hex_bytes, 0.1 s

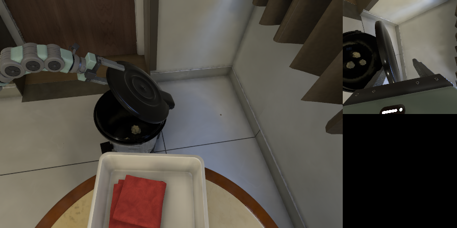R -175 797 726, 78 57 25, 54 -82 18, 83. Base. Camera 1452, 6 83 56, 100 -7 0

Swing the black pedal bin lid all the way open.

7FF8EF8617FE7F57F5781800800800
